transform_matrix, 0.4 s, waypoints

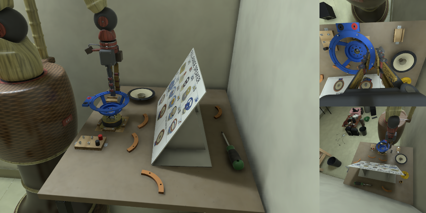R 379 101 117, 0 0 -100, -21 98 0, 16. Camera 828 -681 539, -26 83 -49, 95 30 -1
matrix: -0.978 -0.209 -0.001 0.379 -0.209 0.978 0.001 0.101 0.001 0.001 -1.000 0.117; gripper: 0.016

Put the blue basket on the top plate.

matrix: -0.980 -0.200 0.005 0.379 -0.200 0.980 0.003 0.102 -0.005 0.002 -1.000 0.108; gripper: 0.008
